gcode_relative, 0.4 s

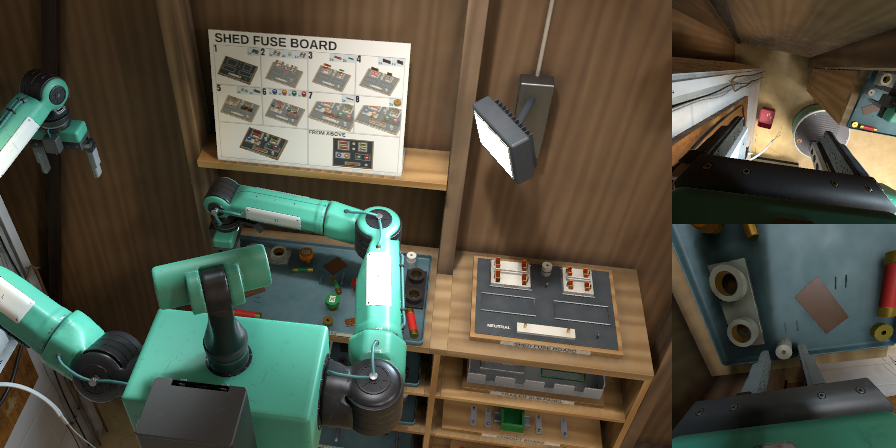R 547 151 52, 5 0 -100, -100 1 -5, 39. L 499 479 341, 0 0 -100, 0 -100 0, 110. Base. Camera -673 -312 1387, 71 12 -69, 15 -99 -2

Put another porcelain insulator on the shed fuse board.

T1 G91 G1 X0.8 Y0.2 Z-19.5 A-0.3 B1.9 C-0.7 S38.6
